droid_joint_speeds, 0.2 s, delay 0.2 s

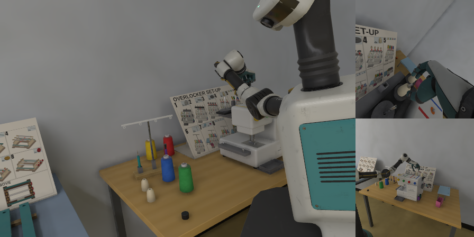R joints 72 58 47 -16 -87 48, 360 -835 1052, -5 -25 -97, -17 -95 25, 43, tips 15 18 125, 24 76 126, 6 76 126, -10 41 65, -21 40 59. Torso joints 222. Base. Camera 66 541 1277, 44 -86 -25, -90 -43 -10

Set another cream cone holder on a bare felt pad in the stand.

[-0.04, -0.29, 0.44, 0.00, -0.32, -0.09, 0.53, 0.000, 0.000, 0.000, 0.000, 0.000, 0.000, 0.000, 0.000, 0.000, 0.000, 0.000, 0.000, 0.000, 0.000, 0.000, 0.000, 0.000, 0.000, 0.00]
